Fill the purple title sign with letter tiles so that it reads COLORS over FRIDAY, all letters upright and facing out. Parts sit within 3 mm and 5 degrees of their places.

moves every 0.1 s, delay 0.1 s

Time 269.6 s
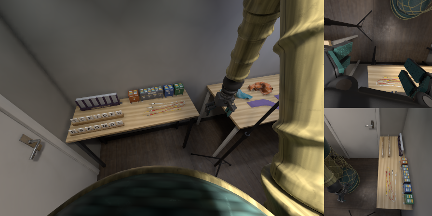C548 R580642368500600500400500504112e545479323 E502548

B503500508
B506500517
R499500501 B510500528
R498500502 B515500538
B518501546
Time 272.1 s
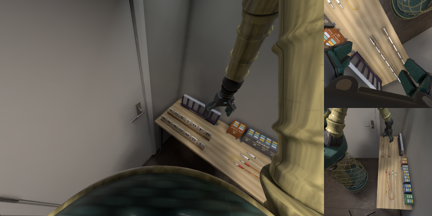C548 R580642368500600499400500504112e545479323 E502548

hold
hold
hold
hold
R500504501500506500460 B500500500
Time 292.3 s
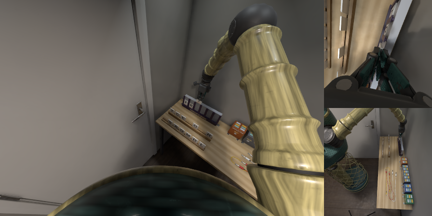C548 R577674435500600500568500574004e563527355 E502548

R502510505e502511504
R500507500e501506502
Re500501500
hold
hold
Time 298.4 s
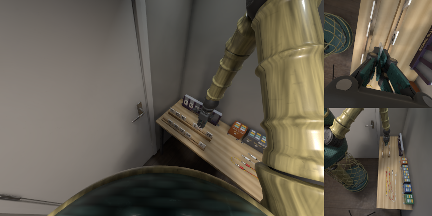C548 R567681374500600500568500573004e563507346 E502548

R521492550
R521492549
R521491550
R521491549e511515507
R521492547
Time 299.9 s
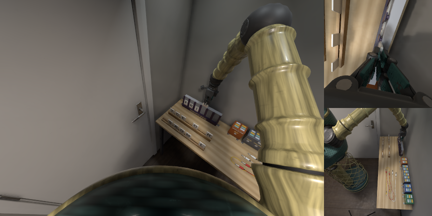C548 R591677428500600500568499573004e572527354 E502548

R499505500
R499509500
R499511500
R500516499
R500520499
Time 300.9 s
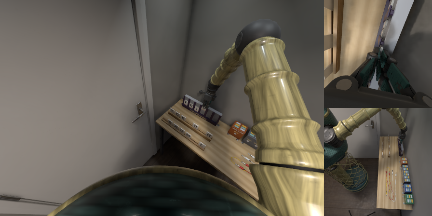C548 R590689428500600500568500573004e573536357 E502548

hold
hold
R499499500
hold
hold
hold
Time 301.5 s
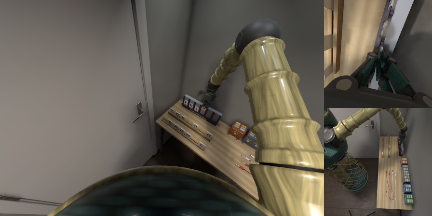C548 R590689428500600500568500573004e573536357 E502548

R500499500500499500518
hold
hold
hold
R496495498
R491487494
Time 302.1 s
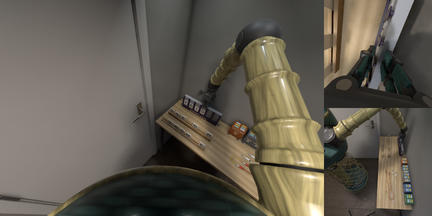C548 R590689428500600500568500574024e573536357 E502548

R480487489
R467497482
R458507478
R455512477
R455512476
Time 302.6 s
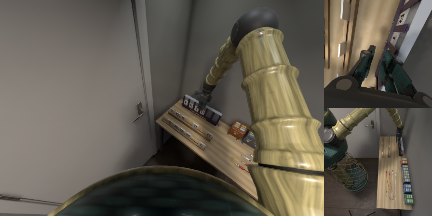C548 R580686422500600501568499574024e564529356 E502548

R455512475
R455512475
R453513475e471499499
R454513475
R454513475
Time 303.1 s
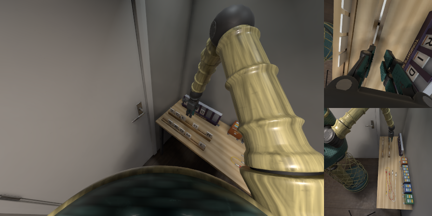C548 R553694408501600501568499574024e547528356 E502548

R455513476
R458514477
R466518482
R479524488
R491524495
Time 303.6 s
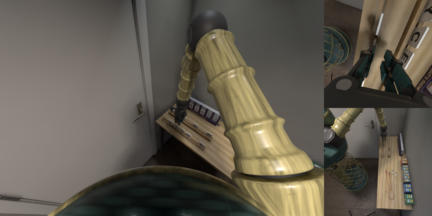C548 R530702396501600500568499574024e530531355 E502548

R498519498
R500511499
hold
hold
hold
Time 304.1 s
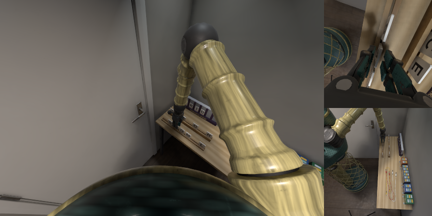C548 R528710394500600500568500574024e527538357 E502548

hold
hold
R500500500500500500476
hold
hold
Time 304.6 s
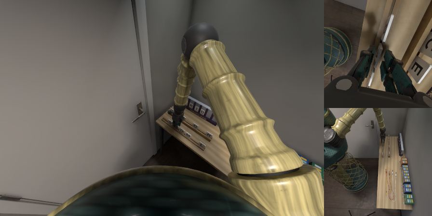C548 R528710394500600500568500574023e528538357 E502548

hold
R500498500
R500488500
R499475500
R500463500e502467489
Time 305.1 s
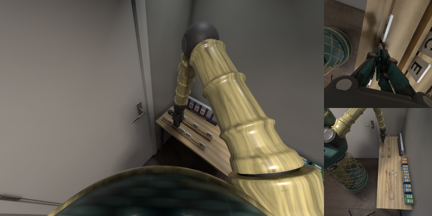C548 R528710394500600500568500574004e528537357 E502548

R502456499e505462487
R510454503
R520456507
R532467511
R542477514
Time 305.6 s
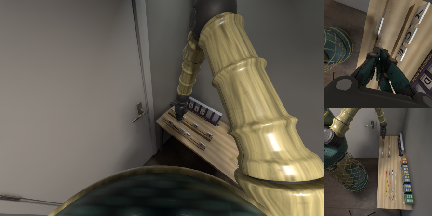C548 R531688395501600501568499574004e532518350 E502548

R547487516
R549491517
R549493516e537501502
R548492516e537501501
R549492515e535502500
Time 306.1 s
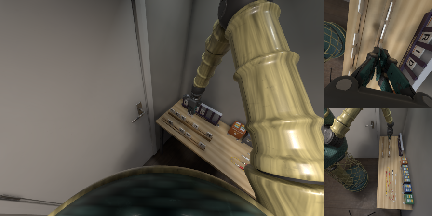C548 R557678404500600500568500574004e550513349 E502548

R548492516e533503500
R548493516e532504499
R549492516e531505499
R546493515e529506499
R543494514e527507499
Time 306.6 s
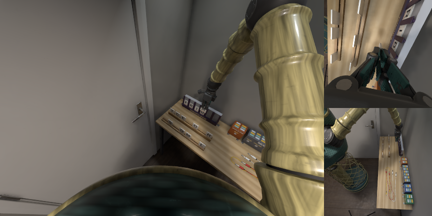C548 R584674412500600500568500574004e569515349 E502548

R536501511e523511501
R527507509e517513502
R514510505e509513504
R505511502
hold
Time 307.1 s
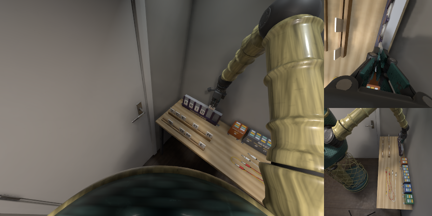C548 R601675418500600500568500574004e580521349 E502548

R499501500
hold
hold
R500502499
R499505499
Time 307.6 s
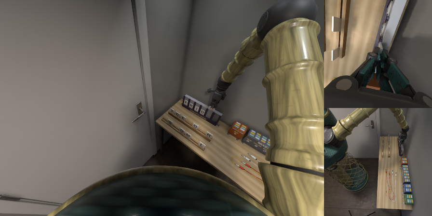C548 R601677418500600500568500574004e581522350 E502548

R499509500
R499512500
R500518500
R500521500
R500519500
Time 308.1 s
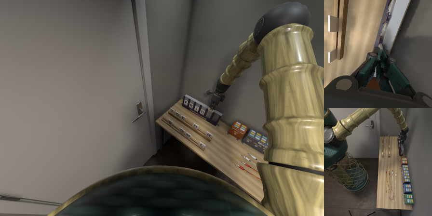C548 R601683418500600500568500574004e581527352 E502548

R500513500
R499506499
hold
hold
R500499500
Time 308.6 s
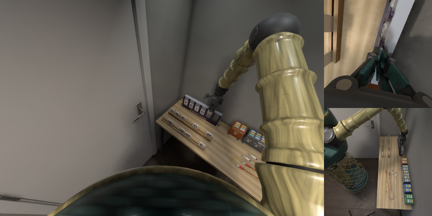C548 R601689418500600500568500574004e581532354 E502548

R500499500500500500518
hold
hold
hold
R498498500
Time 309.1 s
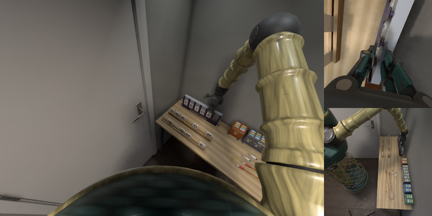C548 R601689418500600500568500574024e581532354 E502548

R494491501
R486484502
R472488505
R459497508e473499505
R452505509e470505507
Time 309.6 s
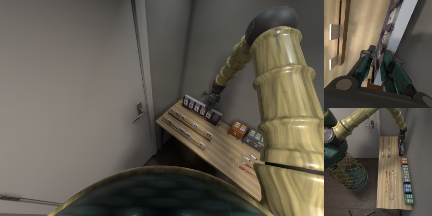C548 R595685419500600501568500574024e576528354 E502548

R450507509
R450508509
R449507509
R450507509
R450508509
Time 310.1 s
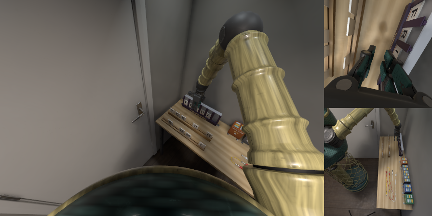C548 R566689425501600500568500574024e557532357 E502548

R451508509e469511503
R450508509
R450507509
R450507509
R453509509
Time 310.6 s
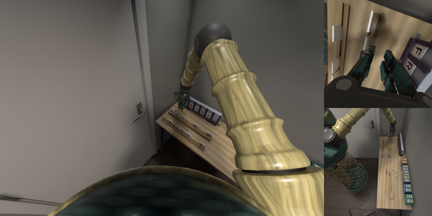C548 R539693430501600500568499574024e538538359 E502548

R457512508
R470518506
R484524502
R495521501
R498515500
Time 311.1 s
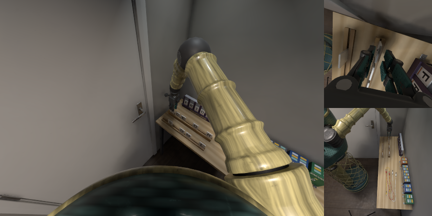C548 R522703433501600500568500574024e526549359 E502548

R500506500
R500502499
hold
hold
hold
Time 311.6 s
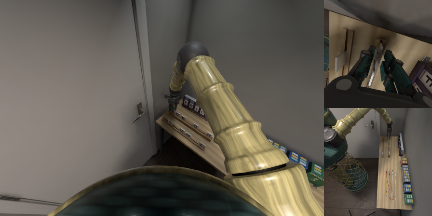C548 R522705434501600500568499574024e525553360 E502548

hold
R499499500500500500476
hold
hold
hold
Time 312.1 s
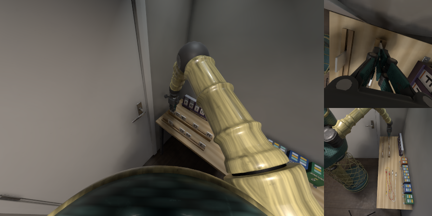C548 R522705434501600500568499574004e525553360 E502548

hold
hold
R500494499e505494500
R500482499e504484498
R502469500
R505459499
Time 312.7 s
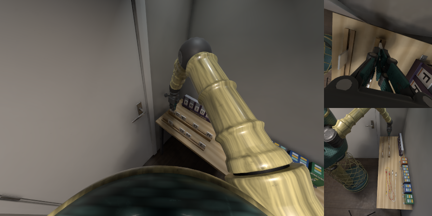C548 R522702433501600501568499574004e526549359 E502548

R513458496
R526462492
R539472489
R547482487
R550490486
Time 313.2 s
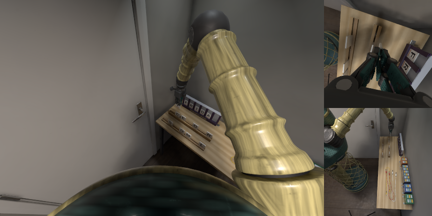C548 R535681430500600501568499574004e532530356 E502548

R550493487e537486498
R549494486
R550494486
R550494486
R549494486
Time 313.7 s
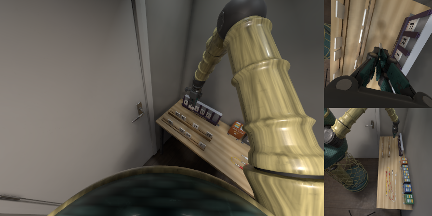C548 R560678423500600501568500574004e551522354 E502548

R549493486
R550493486e537492493
R549494486e538493492
R550494486
R549494486
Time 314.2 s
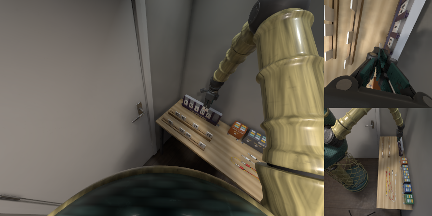C548 R586675415500600500568500574004e571517350 E502548

R546494487
R540498488
R532504491
R521509495
R510512497
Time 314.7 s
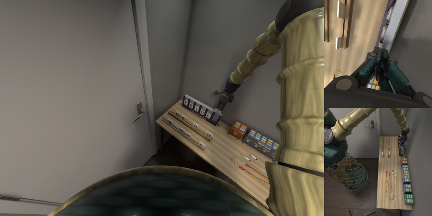C548 R611674408500600500568500574004e587516345 E502548

R503510498
hold
R499499500
hold
hold
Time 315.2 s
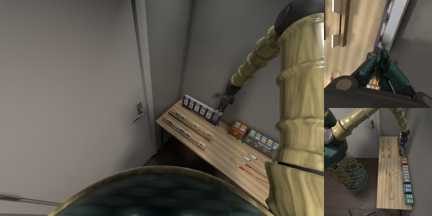C548 R612677407500600500568500574004e589519346 E502548

R499500501
R498501501
R498502500
R499503500e503504501
R499507500e504506502
R499512500e502510504
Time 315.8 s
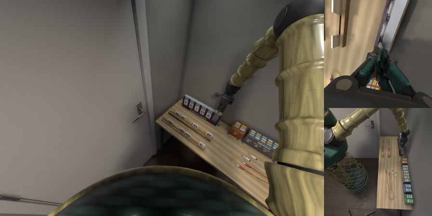C548 R612678408500600500568500574004e589520346 E502548

R499518500e501514506
R500521500e502516506
R500518500e502514505
R499513499e502511504
R500505500e501505502
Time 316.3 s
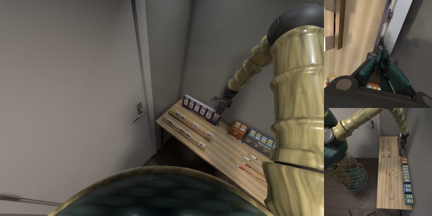C548 R612688408500600500568500574004e590527349 E502548

Re500502501
hold
hold
R499500499500500500518
hold
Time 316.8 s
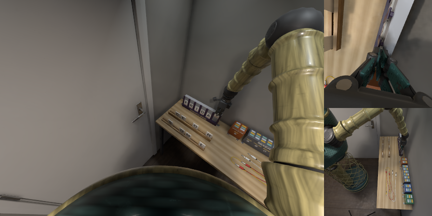C548 R612689408500600500568500574004e591528350 E502548

hold
R500499500
R497494501
R491486502
R479485503
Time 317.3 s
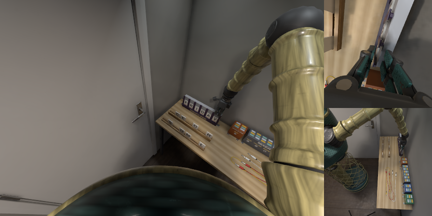C548 R611688408500600500568500574024e590528349 E502548

R465493506
R455502508e469500508
R451507509e467504509
R449508509e465505509
R450507509e464506508
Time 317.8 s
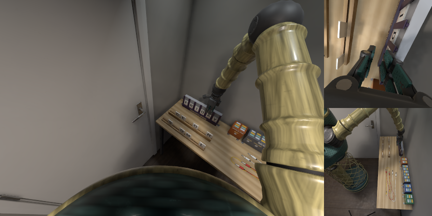C548 R590687412500600500568500574024e577525352 E502548

R450506509e464506507
R450507509e465507506
R449508509e465509506
R451508509e465510505
R450508509e464510503
